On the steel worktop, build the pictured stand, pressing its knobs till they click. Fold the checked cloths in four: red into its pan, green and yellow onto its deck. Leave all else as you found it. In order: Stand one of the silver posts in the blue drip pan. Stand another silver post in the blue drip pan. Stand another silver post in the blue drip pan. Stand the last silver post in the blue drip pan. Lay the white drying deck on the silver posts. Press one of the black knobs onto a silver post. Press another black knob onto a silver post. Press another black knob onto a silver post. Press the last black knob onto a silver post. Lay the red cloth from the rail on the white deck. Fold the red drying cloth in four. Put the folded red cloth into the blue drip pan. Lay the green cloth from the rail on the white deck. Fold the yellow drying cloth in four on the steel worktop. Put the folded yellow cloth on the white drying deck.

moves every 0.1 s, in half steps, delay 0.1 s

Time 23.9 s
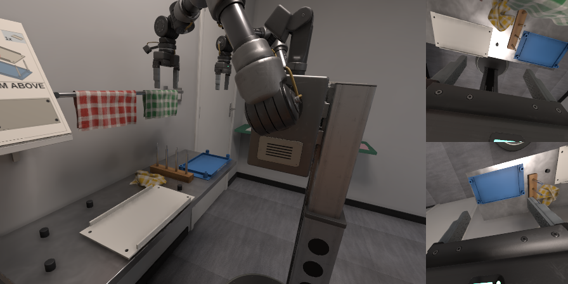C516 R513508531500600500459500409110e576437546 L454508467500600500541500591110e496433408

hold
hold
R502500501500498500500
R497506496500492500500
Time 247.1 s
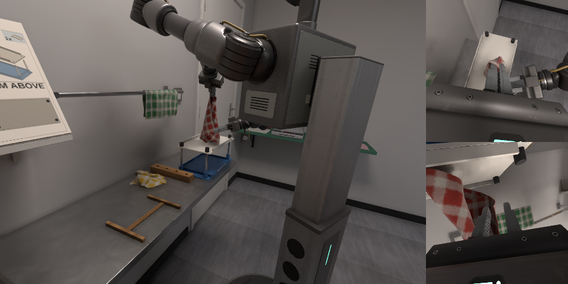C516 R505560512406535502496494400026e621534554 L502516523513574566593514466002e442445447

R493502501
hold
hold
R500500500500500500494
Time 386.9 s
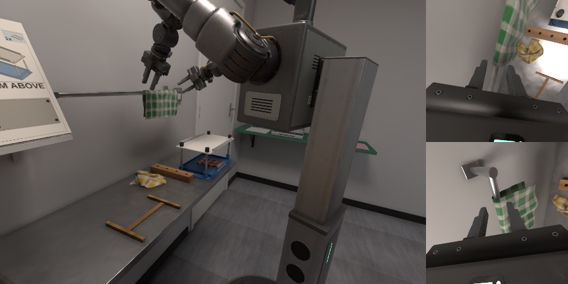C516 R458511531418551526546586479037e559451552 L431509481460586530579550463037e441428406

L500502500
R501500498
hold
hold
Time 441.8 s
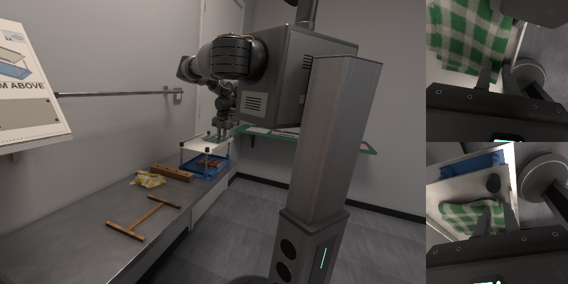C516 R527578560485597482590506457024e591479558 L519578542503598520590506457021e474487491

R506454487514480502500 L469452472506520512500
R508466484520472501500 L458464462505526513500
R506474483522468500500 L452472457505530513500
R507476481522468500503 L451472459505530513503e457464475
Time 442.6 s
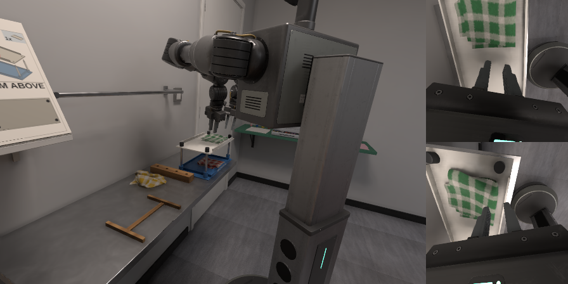C516 R530565554485599502599515493027e592462556 L504564528494596528569524432024e459473482

R505474480522468500500 L452472457505530513500
R506474483522468500500e500482496 L452472457505532513500
R507476481522468500503 L454474458505532513500
R507476481522468500500 L456474457505530513500
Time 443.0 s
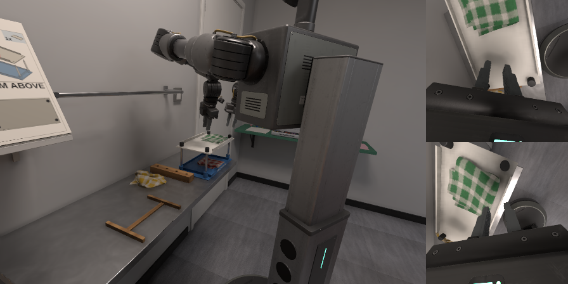C516 R531560551484598514598514517027e591456554 L495558520492594534550533420024e450467475

R507474481522470500500 L456472457506530514500
R505474480522470500500 L456472459506528514500
R503478484520474501500 L463478467504524511500
R503486488513480500500 L473484474503518508500
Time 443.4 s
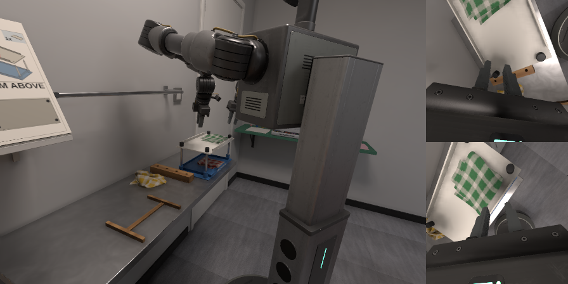C516 R532555547479595525591509539030e589452552 L486553512491591539529540413024e441463465

R503492495 L486492487502510505500
L495496497
R502500501500500500500
hold
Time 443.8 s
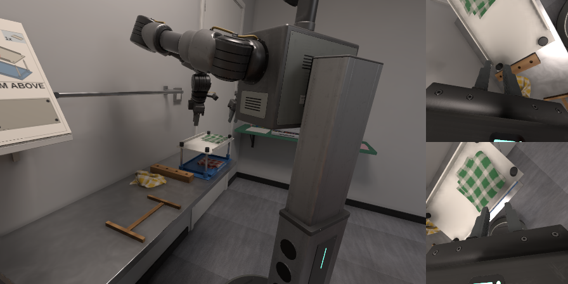C516 R532553545477593529588507548030e589449551 L482550508491590542520543412024e438461460

hold
B500500502
B500500509
B500500520
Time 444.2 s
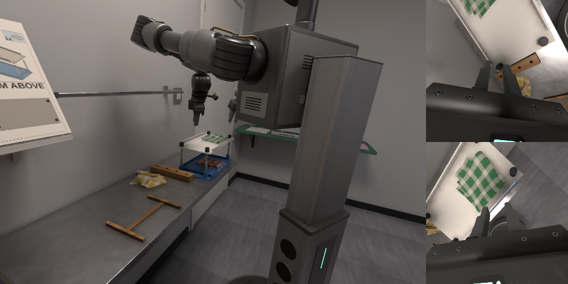C516 R533553545477593529587506548030e588449551 L482550508490590541521543412024e438461460

R498500499 B500500532
L497500496 B500500542
R495500497 B500500551
L497500496 B500500559
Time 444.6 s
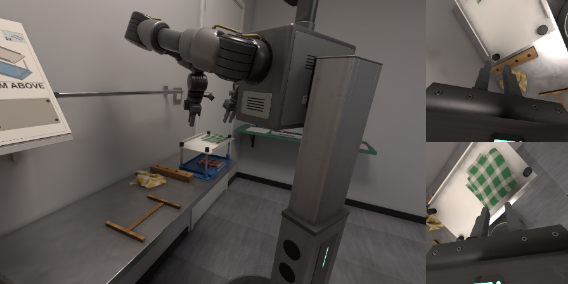C516 R523553542475593527583507555030e578450552 L476550500487591540528542414024e435461449

L499500497 B500500567
R501498498 B500500573
R499498497 B500500577
B500500581
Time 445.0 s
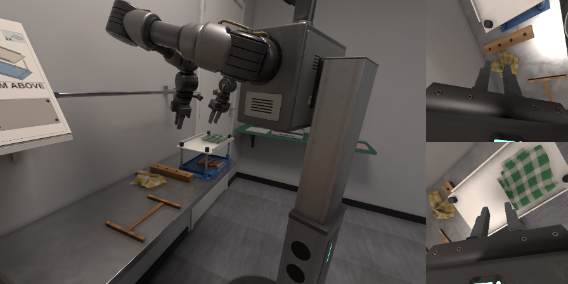C516 R501553530470593522572507569030e553450550 L462551480480591537543542420024e432461422

B500500584
B500500584
B500500584
B500500581
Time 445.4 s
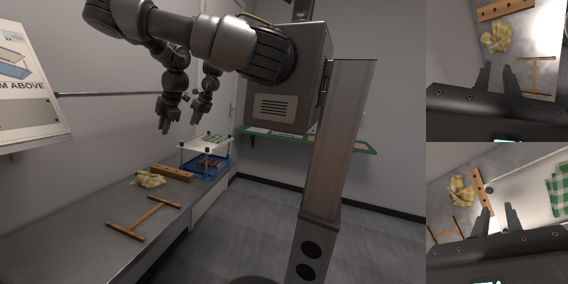C516 R477553509466593514553506584030e523450541 L451551452472591532561542433024e436461388

B500500578
B500500572
B500500565
B500500558
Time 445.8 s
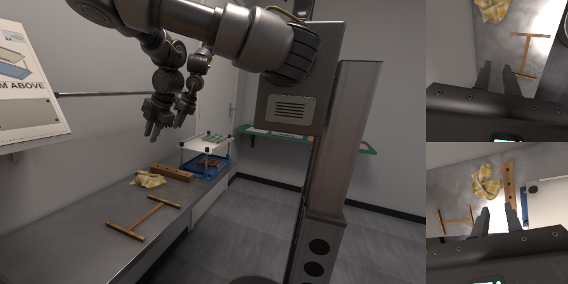C516 R460553484464593507533506594030e498450526 L448551423465590525574543448024e447461358

B500500549
B500500540
R503500504 B500500529
B500500519
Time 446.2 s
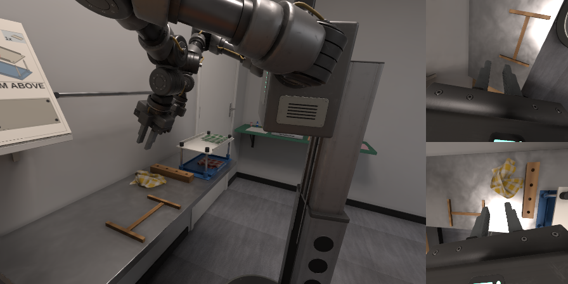C516 R452553467463593501519506598030e483450513 L449551404462590519581543460024e457461339

L500500504
R500500504
hold
hold
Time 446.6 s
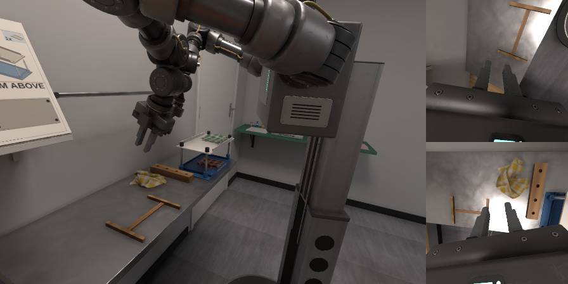C516 R451553463463593500516506599030e480450511 L449551400461590518582543462024e460462336

hold
hold
hold
R500508500e500508500 L500508500e500508500
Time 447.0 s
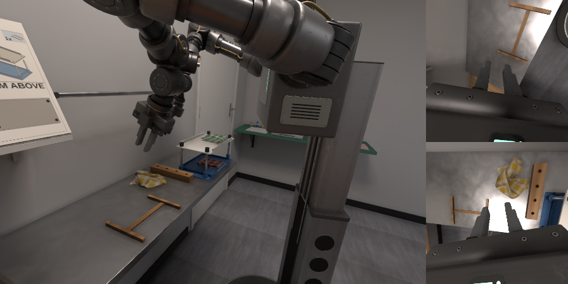C516 R451553463463593500516506599030e481450511 L449551401461590518582543462024e460462336

R500522500e500522500 L500522500e500522500
R500538500e500538500 L500538500e500538500
R500550500e498550499 L500550500e499550502
R500558500e496556500 L500558500e497558501
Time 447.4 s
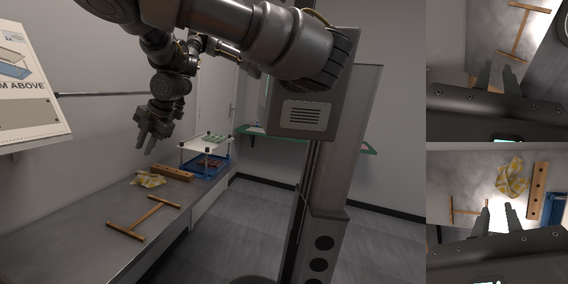C516 R451557463463593500516507599030e480454511 L449555401461591518582543462024e460465336

R500554500e498552499 L500554500e497554501
R500548500e500548500 L500548500e500550500
R500546500e500546500 L502546501e500546500
R502544501e500544500 L502544501e500544500
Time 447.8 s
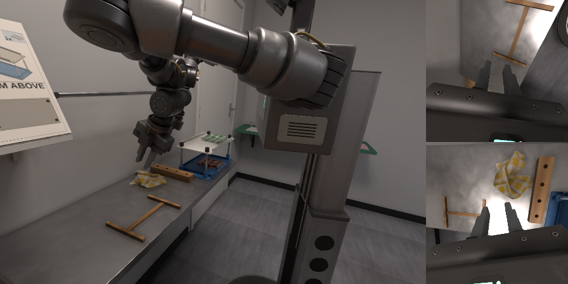C516 R451568463463593500516506599030e480464511 L449565401461591518582542462024e460476336

R500540500e500542500 L500542500e500542500
R500540500e502542501 L500540500e500542500
R500540500e502540501 L500538500e503540499
R500532500e504534502 L500530500e503532499
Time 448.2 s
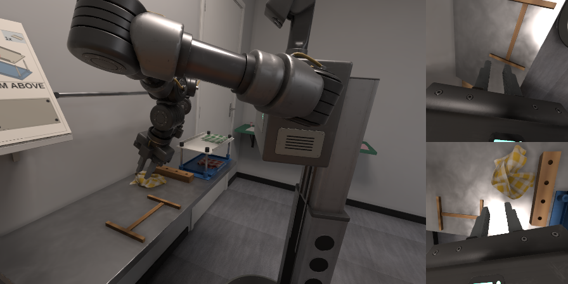C516 R451576463463593500516506599030e480473511 L449574401461591518582543462024e460485336

R500516500e504520502 L500518500
Re502506501
R502500501
hold
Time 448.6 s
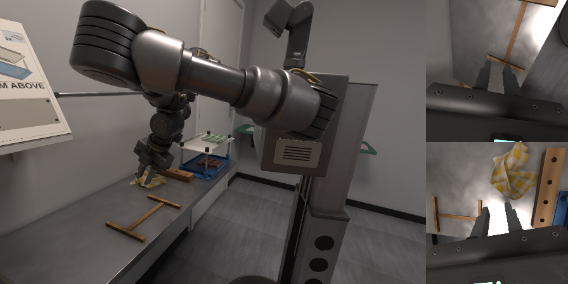C516 R451580463463593500516507599030e481477511 L449578401461590518582543462024e460489336

hold
L500500500
R496502500
R488508501502498501500
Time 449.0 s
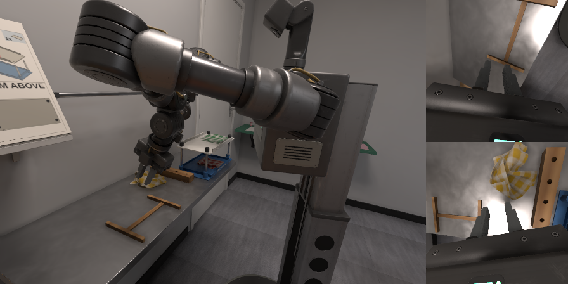C516 R451580463463593500516506599030e480477511 L449578401461591518582543462024e460489336

R474518503502494501500
R457532506502490501500
R442542510504486502500
R432548512505484504500
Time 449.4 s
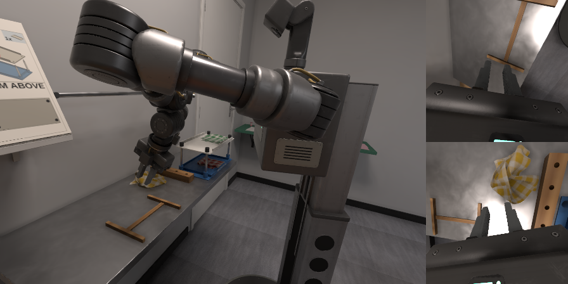C516 R446583464463593499512506599030e479481512 L449578400461590518582543462024e460489336

R429548508505484504500e488560512
R429550508503484504500e489564513
R431550509503484504500e489560504
R433546510503484504500e489552495
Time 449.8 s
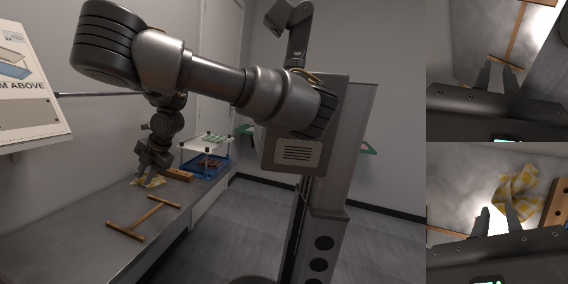C516 R432593466461592498501503600030e477492513 L449578401461590518582543462024e460489336

R441540507503486504500e491552496
R455530505503490504500e496542500
R472520502501492503500e497530501
R487506500e500516504
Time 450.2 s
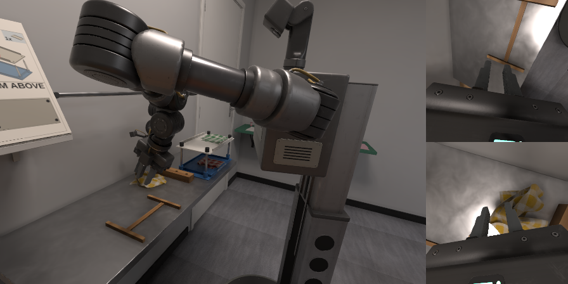C516 R421602467460592496492501600030e475502513 L449578401461591518582543462024e460489336

R497502501
hold
hold
R497506501502502501500
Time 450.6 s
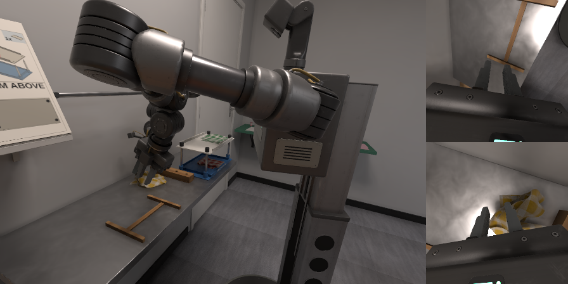C516 R419602467460591496490500600030e475504513 L449578401461590518582543462024e460489336

R491512505503504499497
R485522508504506500500
R479528512504506500500
R479536512506506501500
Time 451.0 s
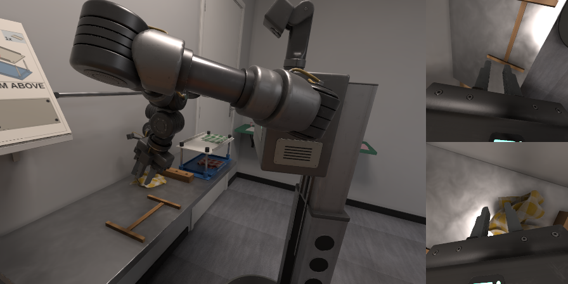C516 R418604468460592498492499600027e475506511 L449578401461590518582543462024e460489336

R479536512506508501500
R484538510
R488536506502504501500
R496530505502502501500e501536498
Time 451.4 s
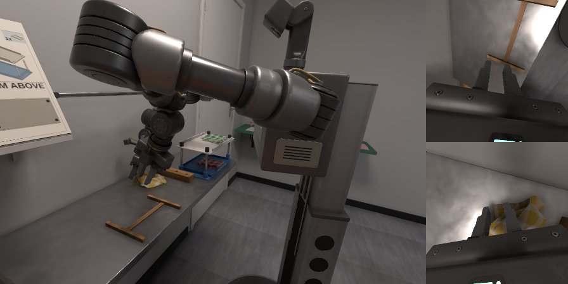C516 R413612470460591503497495600027e474512507 L449578401461591518582543462024e460489336

R499520502e503528504
R502510501e502518505
hold
hold
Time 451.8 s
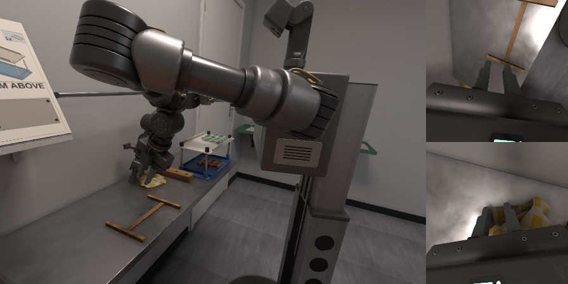C516 R413616471459591504498495600027e474517507 L449578401461590518582543462024e460489336

hold
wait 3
R502502501
hold
hold
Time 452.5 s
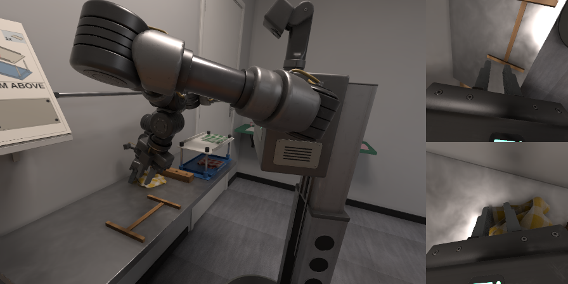C516 R413616471459591504498494600027e474517507 L449578401461590518582543462024e460489336

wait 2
R500500500
R500502500
R500504500
R500508500
R500508500
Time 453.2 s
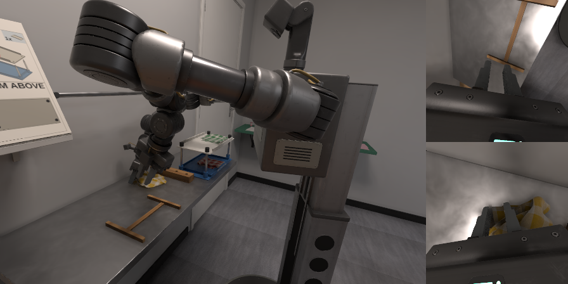C516 R413617471459591504498494600027e474518507 L449578401461590518582543462024e460489336

R501510498499500502500
R501508498
R500508500
R500506500
